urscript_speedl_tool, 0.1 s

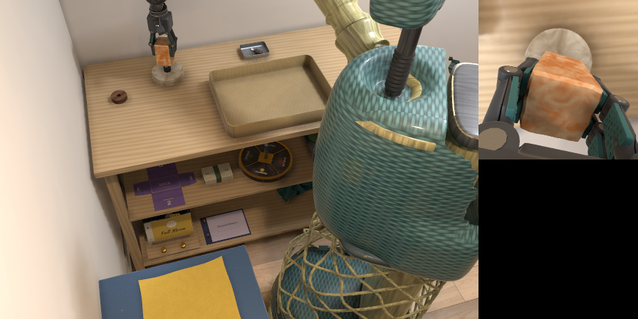R -287 1073 1502, 1 100 -1, -99 1 14, 58. Base. Camera 1201, 0 75 66, 100 0 0

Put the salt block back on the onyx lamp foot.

speedl(in_tool([0.002, 0.002, 0.088, 0.00, 0.00, 0.00]), a=5)
rq_move(139)
set_base([0.000, 0.000, 0.00])
